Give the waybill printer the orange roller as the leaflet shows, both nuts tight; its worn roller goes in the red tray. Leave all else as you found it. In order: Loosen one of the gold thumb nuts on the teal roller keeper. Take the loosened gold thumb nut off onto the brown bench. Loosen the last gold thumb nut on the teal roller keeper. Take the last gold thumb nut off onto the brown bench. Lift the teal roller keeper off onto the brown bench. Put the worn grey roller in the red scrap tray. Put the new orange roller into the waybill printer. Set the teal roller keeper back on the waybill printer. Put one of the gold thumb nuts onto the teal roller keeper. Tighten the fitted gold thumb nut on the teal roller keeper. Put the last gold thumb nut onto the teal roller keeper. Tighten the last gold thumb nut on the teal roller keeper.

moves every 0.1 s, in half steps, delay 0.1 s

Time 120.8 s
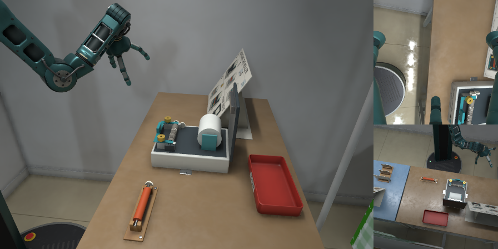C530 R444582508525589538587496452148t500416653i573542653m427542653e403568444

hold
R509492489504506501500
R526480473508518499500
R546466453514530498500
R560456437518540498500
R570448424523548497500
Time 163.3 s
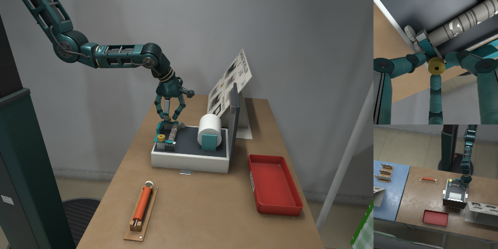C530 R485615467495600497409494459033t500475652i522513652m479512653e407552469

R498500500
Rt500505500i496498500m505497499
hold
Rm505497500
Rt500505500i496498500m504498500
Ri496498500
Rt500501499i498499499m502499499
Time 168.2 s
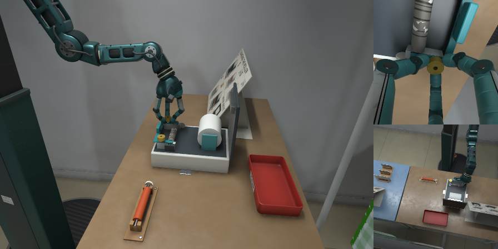C530 R485615466494600502411494545022t500480652i517510652m483510653e406553473

R500498500502606502500t500498500i503502500
R500498498502616502500t500497500m498501500
R500500500502620502500i501501500
R500500500502620500500m497502500
R500500500502618500500i501501501
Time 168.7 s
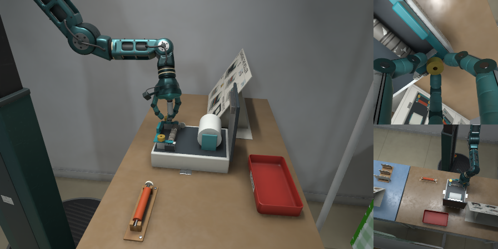C530 R485615466499600508486491599029t500476652i520511652m481511653e416547476

R500498500502618500500t500499500
R500498500504618499500
R498498500502618498500i501501500
R498500500502618498500
R500498500502618498500
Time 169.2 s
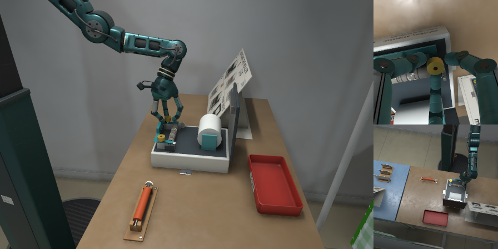C530 R485615466510599505584489553032t500475652i521512652m479512653e431535473

R500498502502618498500m499500500
R500498502500618500500
R500500500500618500500
R500500500502618500500
R500500500502620500500
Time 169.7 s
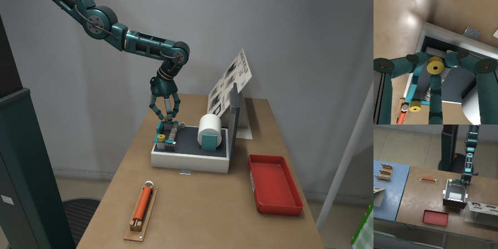C530 R485614467511599495592488463033t500475652i522512652m478513653e433533469

R500500500502620502500
R500500500504618502500
R502500498504618501500
R500500498504618499500
R500502500504618499500
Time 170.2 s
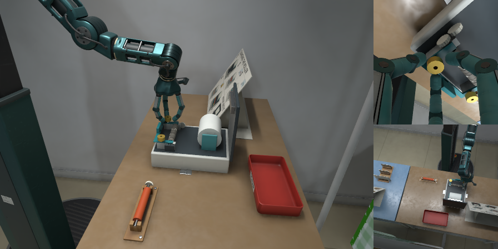C530 R485614466500600490504490401033t500475652i522512652m478513653e422543465

R498502500504618499500
R498500500502618498500
R498500498501616496500
R500502500501598496500
R500502502500572498500
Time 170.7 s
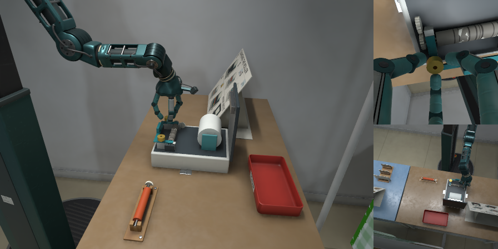C530 R485615466494600496418493443033t500475652i522512652m478513653e408551468

R500502502500540500500
hold
hold
R500500500498500500500
hold
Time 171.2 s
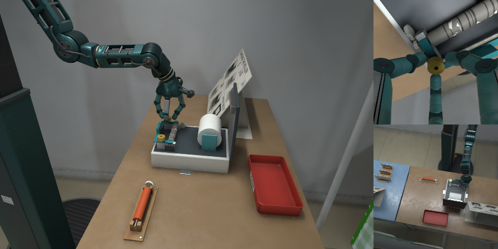C530 R485615466494600498409493458033t500475652i522512652m478513653e407552469

hold
Rt500502500i498499500m503498500
Rt500504500i496498500m505497500
Rt500504500
Rt500504500i496498500m505497500
Rt500504500i496498500
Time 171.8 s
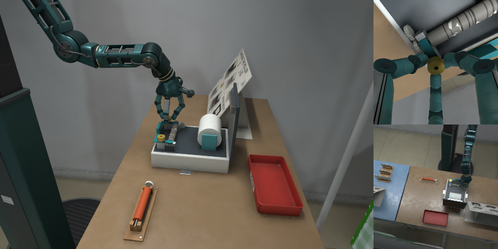C530 R485615466494600497409493459026t500479652i519511652m482510653e407552469

Rt500502499i497498498m504498498
Rt500505497i493496496m508496495
Rt500508496i488493494m512493493
R500500500500496500500
R500498500500474500500
R500498500500444500500
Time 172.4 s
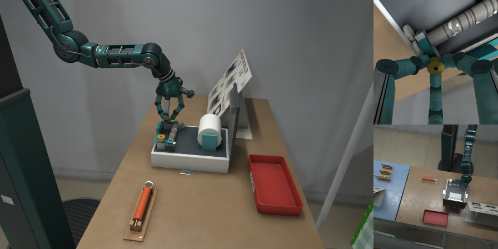C530 R485615466494600497410493458020t500481651i516509652m485509652e407552469

R500498500500412502500i490494495
R500498500500390502500
R500498502500378502500
R498498502498374502500
R498498500496374501500
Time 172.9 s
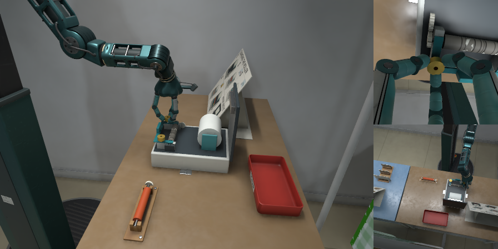C530 R485615466497600492465492407020t500481651i516509652m485509652e416547466

R498498500496376501500
R498498500498376500500
R498498500498376500500
R498498500498376500500
R498498500498376500500
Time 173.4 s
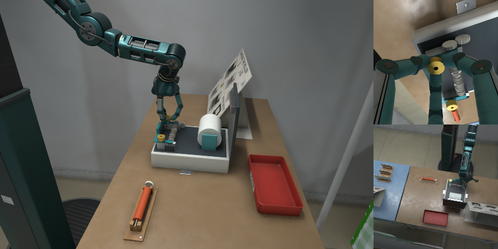C530 R485615466508599492567489427020t500481651i516509652m485509652e429536466

R498498500500374500500
R498498500500376500500
R500498500500374500500
R500498500498376502500
R500498500498376502500
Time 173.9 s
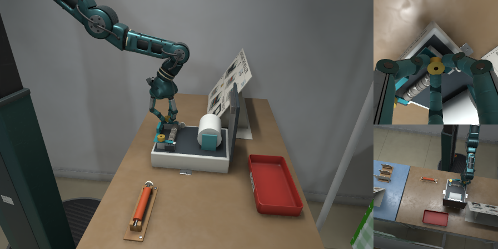C530 R485615466511599504596488527020t500482651i516509652m485509652e433533471

R502498500498376502500
R502500500496374499500
R502500500496376499500
R500500502496374499500
R500498502496374498500
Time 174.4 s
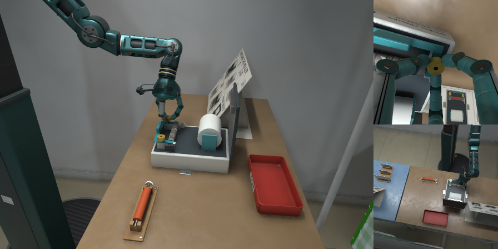C530 R485614466500600509509491599020t500481651i516509652m485509652e420544476

R500498502497376496500
R500500500499378496500
R500500500501398496500
R500498500501422496500
R500492500501456496500
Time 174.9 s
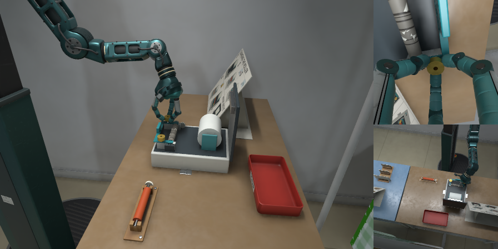C530 R485614466494600504426493566020t500481652i516509652m485509652e409551474

R500482500502482498500i490493494m510494495
R500476502
R500474502
R500482502
hold
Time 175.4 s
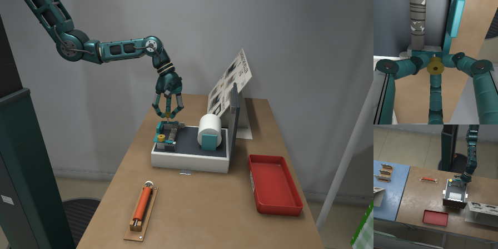C530 R485610466494600503414494550020t500481652i516509651m485509652e407552473

hold
hold
R481500520500494500500
R461502541500486500500
R442512561500478500500
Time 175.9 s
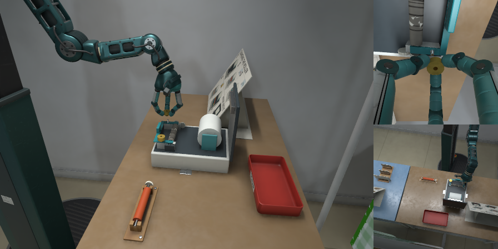C530 R483609469494600503412493548020t500481652i516509651m485509652e406553474

R435522570500476500500
R437548567500480500500t500508496i490493495m509493495
R449574552500488500500i490493495m509493495
R463592536500494500500i490493495m509493495
R477594525i490493495m509493495
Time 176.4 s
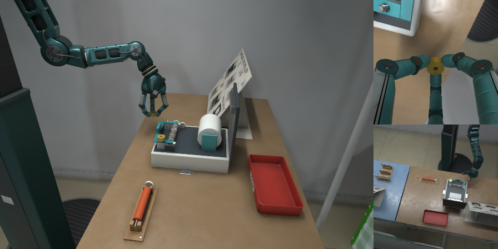C530 R467624484494600501406494533020t500481651i516509652m485509652e390558477

R488576515i490493495m509493495
R493556507502500500500i490493495m509493495
R498534502i490493495m509493495
R500522500i490493495m509493496
Ri490493495m509493496
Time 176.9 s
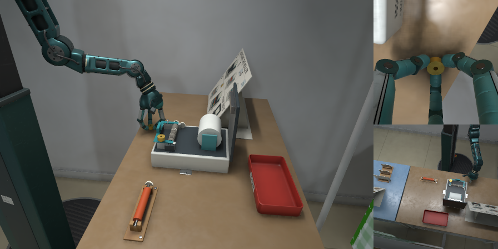C530 R466637487494600502406493533020t500481651i516509652m485509652e391558478

Ri490493495m509493495
R500500500i490493495m509493495
Ri490493495m509493495
Rt500506498i492495496m507494496
Rt500502499i497498499m502498499
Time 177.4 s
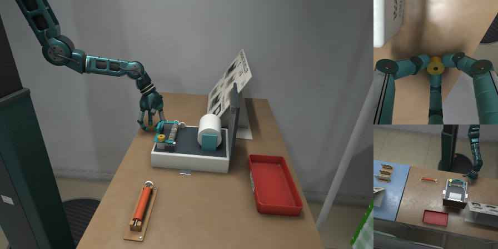C530 R466638487494600502406494533020t500481651i516509652m485509652e391558478

R500498500t500499500i501500500m499500500
Rt500499500i501501500m499501500
Rt500498500i502501500m498501500
Rt500498500i502501500m498501500
Rt500497500i502501500m498501500
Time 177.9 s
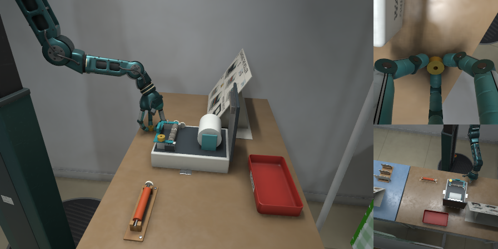C530 R466638487494600502406494533025t500479652i518511652m483510652e391558478

Rt500498500i502501500m496502500
Rt500498500i502501500
hold
R500496500
R500480500t500499501i501501500
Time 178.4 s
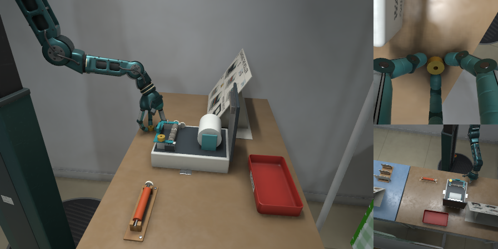C530 R466637487494600502406494533032t500476652i521512652m479512652e391558478

R500460498500504498500
R501432492501522494500
R504414486503544488500
R507410479508572483500
R509420473513592479500
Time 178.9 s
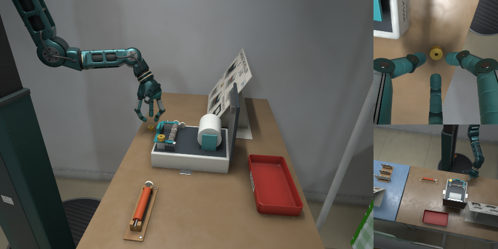C530 R467620484503600505419499558033t500475653i522513652m479512652e386559477

R512430465517602476500
R513438463522604472500
R513452459528604473500
R512466455531602476500
R512478449535602478500
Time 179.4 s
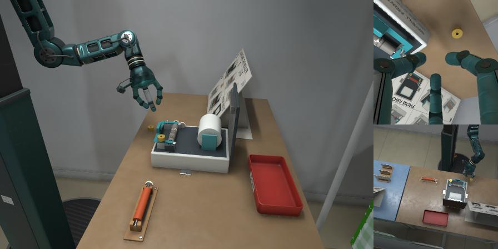C530 R470606475534594511495490599033t500475653i522513652m479512652e385559476

R513486447539602481500
R515490447543602481500
R515492447544598483500
R513492447546596484500
R512492449549596482500
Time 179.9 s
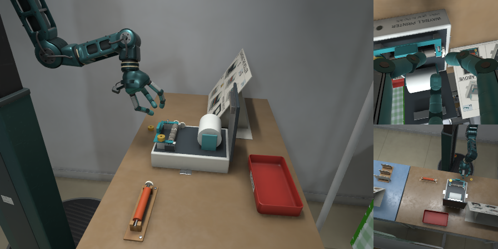C530 R474603462554584505562456566033t500475653i522513652m479512652e388559473

R512494451550596484500
R512494453554596487500
R511496457555596493500
R511498463555596499500
R510500469554596505500
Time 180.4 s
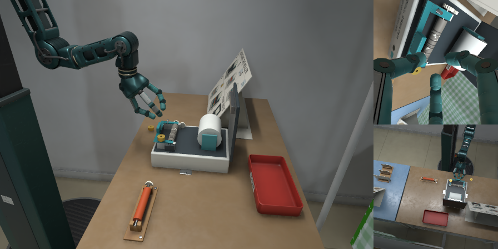C530 R477602450562578491575438476033t500475653i522513652m479512652e392558468

R509500473553596509500
R509502475551596512500
R509502475547598514500
R509502475544600516500
R507502475540602517500
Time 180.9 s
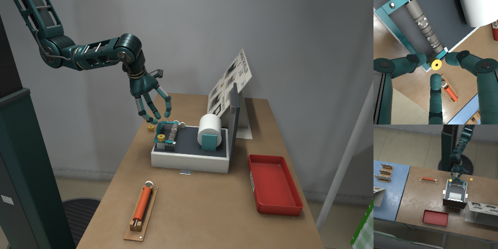C530 R479602443541589482524471407033t500475653i522513652m479512652e399555462

R507502475536602521500
R509502475534604520500
R509504473528606518500
R507506473522606515500
R506510481518604516500
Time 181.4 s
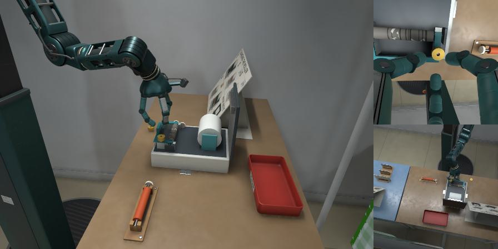C530 R481603436510599487440495420033t500475653i522513652m479512652e405552458

R503516488516602516500
R503520494510590513500
R502518498507570511500
R502510500503540506500
hold
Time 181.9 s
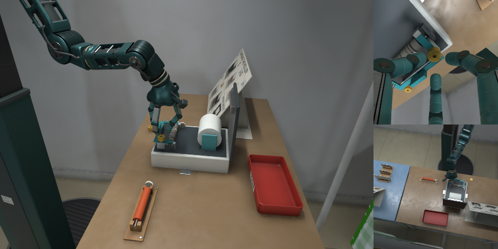C530 R482607434491600498402491483033t500475653i522513652m479512652e408550458

hold
hold
hold
R500514502
R500528502
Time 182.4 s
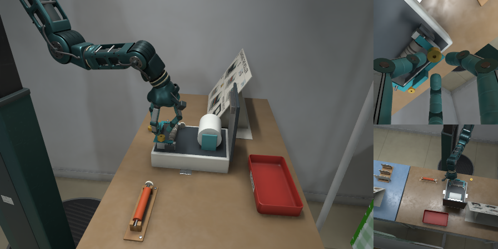C530 R481608434491600498402491485033t500475653i522513652m479512652e408550458

R500532500
R500526500
R498520500
R498516500
hold
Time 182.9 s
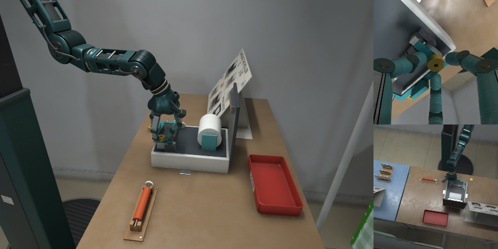C530 R481614434491600498402490485033t500475653i522513652m479512652e408550458

hold
hold
Rt500506500i496498500m504497500
Ri492495500
Rt500506500i496498500m504497500
Rt500505500i496498500m505497500
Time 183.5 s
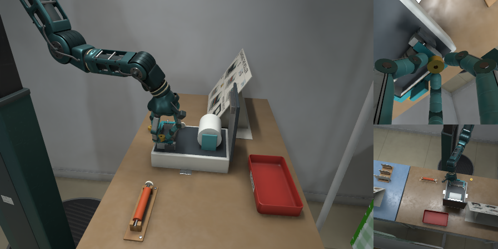C530 R481615434491600498402491485024t500480653i518510652m482511653e408550458

Rt500504498i496498498m504498498
Rt500510495i488493494m512493494
Rt500515492i481489489m518490489
Rt500515492
R500500500500486500500
R500498500500462502500
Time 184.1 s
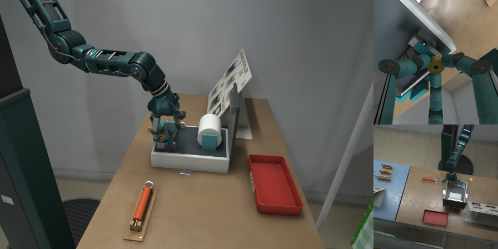C530 R481615434491600498402491485019t500482652i516509652m485509652e408550458

R500498500500432502500t500514493
R500498502500404502500
R498498502500386502500t500515492i481489488m518490489
R500498502498380502500t500517491i479487486m520489487
R500498502498380502500t500519490i476486484m522487485
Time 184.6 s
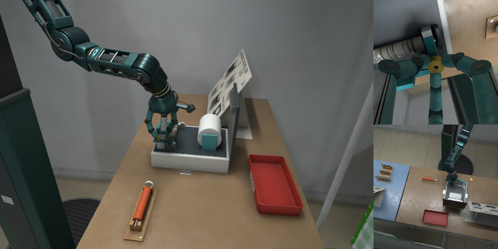C530 R481615434493599491438488422019t500482652i516509652m485509652e416544453

R500498502498380502500t500520489i475485483m523487484
R498498500498380502500
R498498500496380501500
R498498500496380499500
R498498500496380499500
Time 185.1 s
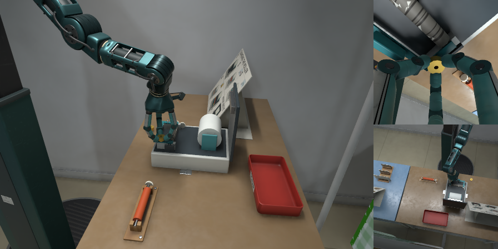C530 R481615434504599486528486405018t500483651i516509652m485509651e425536450

R500498500498380500500
R500498500498380500500
R500498500500378500500
R500498500500380500500
R502498500498380502500
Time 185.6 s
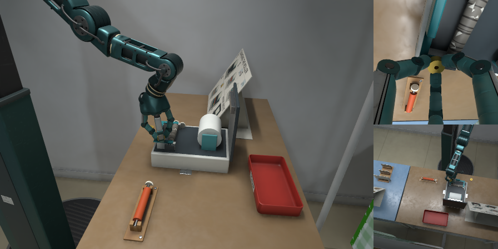C530 R481615434515599497596484478018t500483651i516509652m485509651e431531452

R502498500498380502500
R502498500498378502500
R502498500498380502500
R502498502496380499500
R500498502496378499500
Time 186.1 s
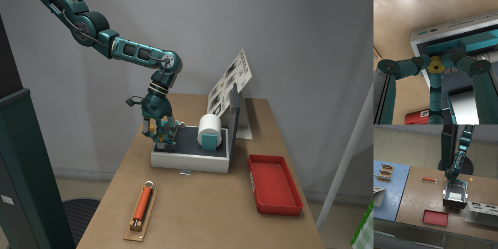C530 R481615434508599511567487573018t500483651i516509652m485509651e427537458

R500498502496378498500
R500498502496380498500
R500498502497380496500
R500498502499378496500
R500498502499390496500
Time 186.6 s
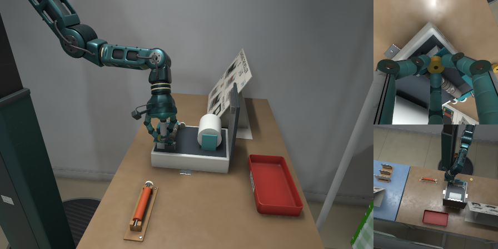C530 R481615434495599510469489595018t500482651i515509652m485509651e415547462

R500498500499410496500
R500498500501442496500
R500498500500472498500
hold
hold
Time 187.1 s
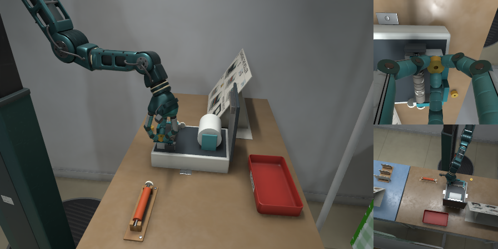C530 R481615434491599504417490555018t500482651i515509652m485509651e409550461

R500498500502504498500t500515493i481488488m518490490
R500498500502512498500t500505498i493496497m506497497
R498496498500536498500t500499500i501500500m499500500
R498496498500562500500t500499500
R498496500500590500500t500499500i501501500m499501500
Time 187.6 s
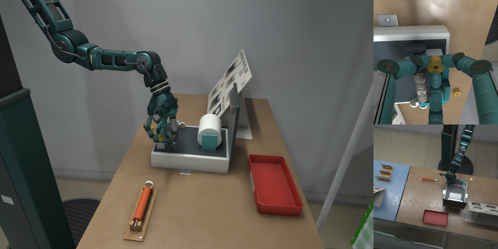C530 R481615434492600506423490563021t500481652i516509652m484509652e409550461

R498498500502608500500t500498499i502501499m499501499
R500500500502616500500t500497499i503502499m498501499
R500500500502618500500i503501500
R500498500502618500500t500499500
R500500500504618501500
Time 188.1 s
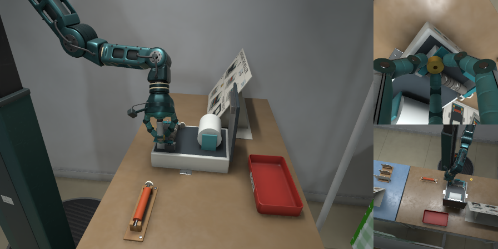C530 R481615434501599511503489599028t500477651i519511651m481511651e418545461

R500500500504618499500t500499501i502501501m498501501
R498498502502618498500
R498498502502618498500t500498501
R500498502502618498500m499501501
R500500502500620498500
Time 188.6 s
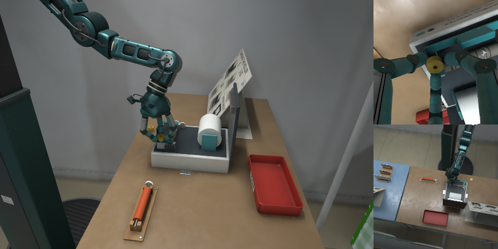C530 R481615434513599506587486547031t500476652i521512652m479512652e429535457

R500500500500618498500
R500500500500618500500
R500498500500618500500
R500498500502618500500
R500500500502618500500
